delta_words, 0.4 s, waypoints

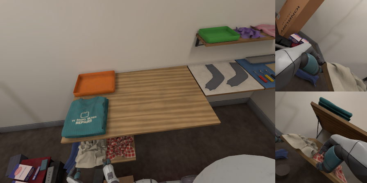R -286 1128 345, -20 81 55, -30 -58 76, 36, tips 21 30 153, 30 86 155, 6 86 155. L -585 1230 389, -9 20 97, 100 1 9, 0, tips 21 -47 154, 31 -63 155, 6 -58 153. Base. Camera 1660, -5 71 71, 100 6 0

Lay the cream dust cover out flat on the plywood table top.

R open 1t500500500 L left 16 up 8 near 11 ccw 1 open 1t502475491i498516494m501504498 B501500500
